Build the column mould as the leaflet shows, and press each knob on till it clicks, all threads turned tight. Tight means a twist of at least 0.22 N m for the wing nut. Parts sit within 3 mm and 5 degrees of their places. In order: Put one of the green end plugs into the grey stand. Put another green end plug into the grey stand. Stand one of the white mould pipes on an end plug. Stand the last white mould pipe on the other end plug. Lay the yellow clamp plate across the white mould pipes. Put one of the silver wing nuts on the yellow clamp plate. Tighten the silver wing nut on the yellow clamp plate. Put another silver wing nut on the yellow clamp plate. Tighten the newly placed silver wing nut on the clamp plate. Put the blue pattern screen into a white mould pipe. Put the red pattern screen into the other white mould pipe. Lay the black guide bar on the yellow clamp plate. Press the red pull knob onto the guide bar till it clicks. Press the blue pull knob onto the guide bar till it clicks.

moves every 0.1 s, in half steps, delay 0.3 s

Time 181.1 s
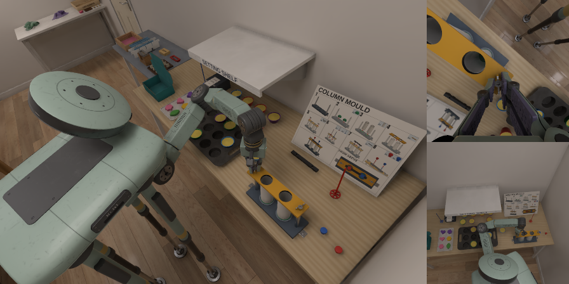C547 R508693386500600500411500545012e464659460

R501500502500610500500e496496502
R501500502500610500500e500500500
R501500502500612500500e496494500
R501500502500602500500e500502500
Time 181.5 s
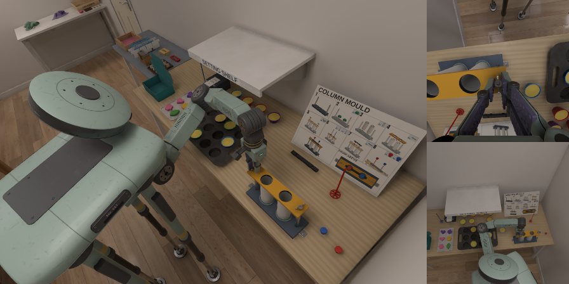C547 R508693386500600500468500595012e464659460

R501500502500568500500
hold
R503500501502508499500
hold
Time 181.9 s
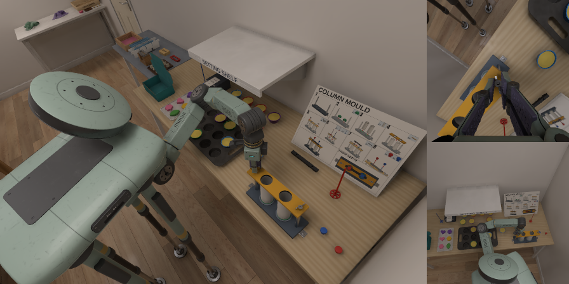C547 R508693386500600499539501592012e464660460

R503500501502504499524
hold
hold
hold
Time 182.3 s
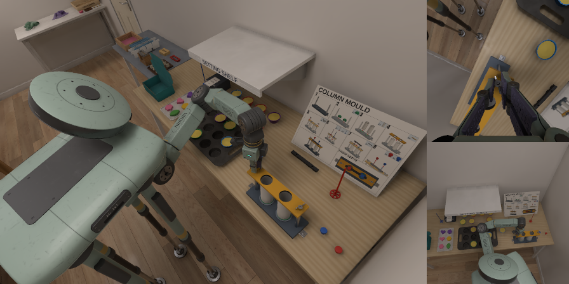C547 R508693386499600499544501590013e464661460

hold
hold
R500498500
hold
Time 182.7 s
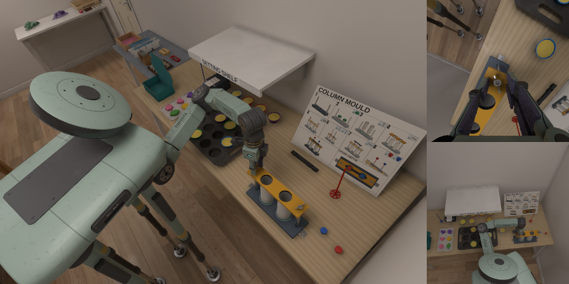C547 R508693386500600500545500589036e464660460

R500496500
R500478500
R497458504500498500500
R485450516501486502500
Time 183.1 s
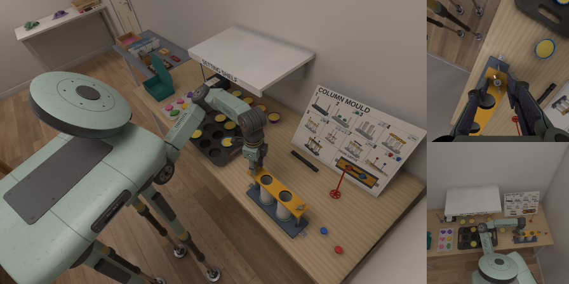C547 R508693386500600500545500589036e464660459

R471456536503470505500
R455466559503452510500
R443476576502440513500
R439484585502434514500e411480549
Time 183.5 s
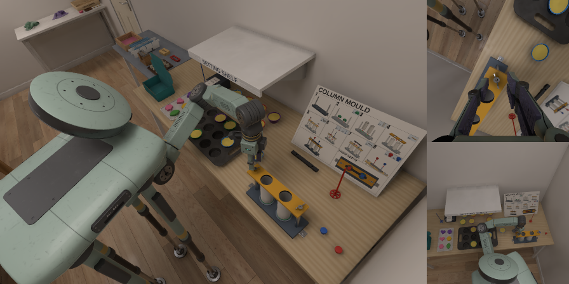C547 R505684389498600500536500593036e461655460

R439492585501432515500e404484546
R439496585499432516500e399492544
R439498587497430517500e396500541
R444498587494432516500e393504536
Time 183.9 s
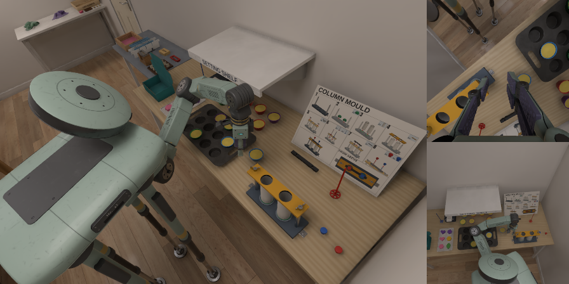C547 R493680406489599498492501600036e443651469

R447500588493432514500e389506528
R450502590493432512500
R453504591493432512500
R456504590490432511500
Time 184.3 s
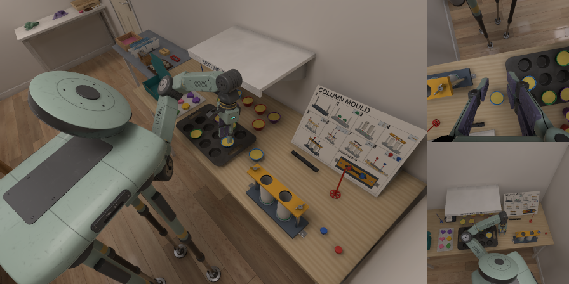C547 R481680423483598487445501584036e421652477

R458504593489432510500e396514501
R463504593488434508500e404512495
R464504597487432506500e409514490
R467504598487430504500e417518489
